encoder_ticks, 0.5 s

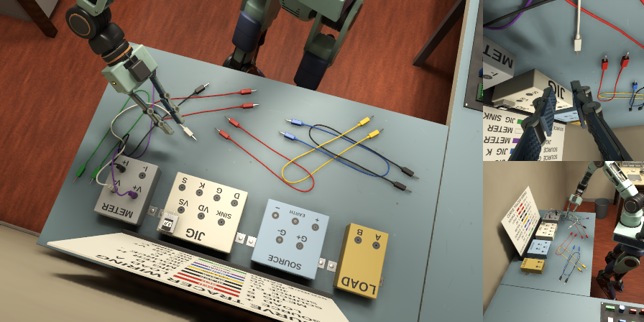R joints 17 48 -9 98 58 64 24, 535 -17 909, 13 68 -72, -99 4 -14, 26. Torso joints 389. Base. Camera 729 342 1772, -23 -18 -95, -58 81 -1
2242,2594,1944,3168,2705,2772,2320,26,389,0,0,2048

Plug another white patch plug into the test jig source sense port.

2281,2655,1951,3167,2739,2814,2368,26,389,0,0,2048
